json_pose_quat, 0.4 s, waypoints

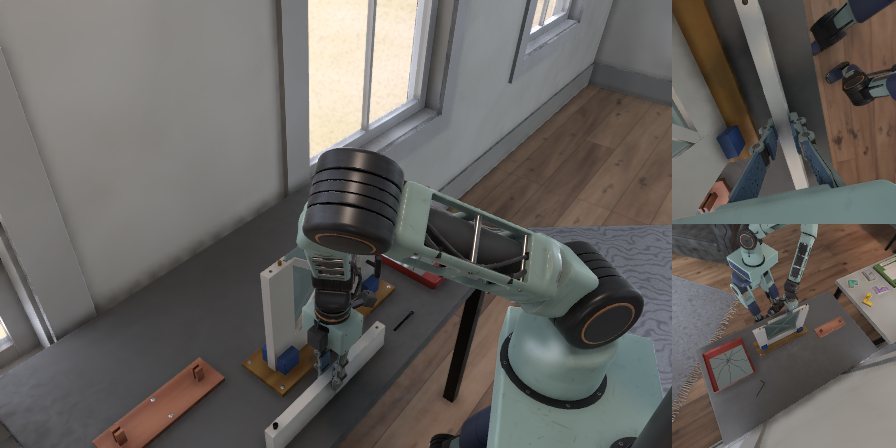R 386 -45 56, 0 0 -100, -93 37 -1, 21. Base. Camera 191 581 934, 23 -76 -61, -95 -31 2
{"arm": {"position": [0.386, -0.045, 0.056], "rotation": [0.000, -0.563, 0.826, -0.003], "gripper": 0.021}, "base": [0.000, 0.000, 0.000]}

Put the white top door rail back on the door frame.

{"arm": {"position": [0.386, -0.045, 0.204], "rotation": [0.000, -0.562, 0.827, -0.003], "gripper": 0.000}}
